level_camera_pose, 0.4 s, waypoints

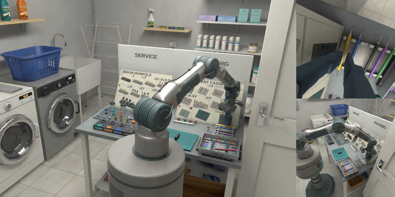R 523 738 1457, -2 100 -5, -35 -5 -94, 9. Base. Camera 786, 1 37 93, 100 -2 0
R631685614498600495465495406009 B500500500

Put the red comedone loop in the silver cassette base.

R627678605498600495465495406010
